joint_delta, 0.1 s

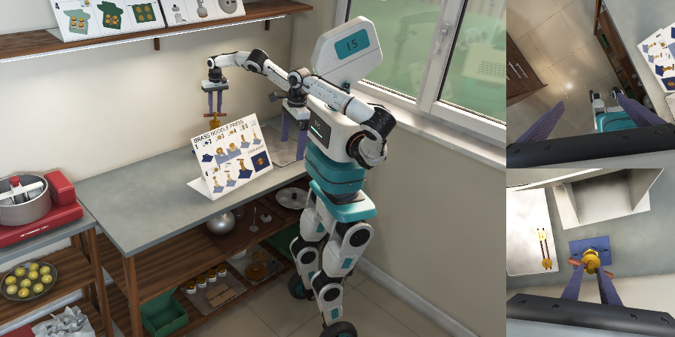R joints 127 22 122 67 -143 -71 -165, 400 -633 244, 0 0 -100, 99 12 0, 33. L joints 151 38 -110 104 140 -100 61, 333 167 452, 0 0 -100, 0 -100 0, 128. Torso joints 401. Base. Camera 956 1436 1222, -30 -80 -52, -94 33 5

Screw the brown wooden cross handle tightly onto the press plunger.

R499499500501502501502467 B500500500
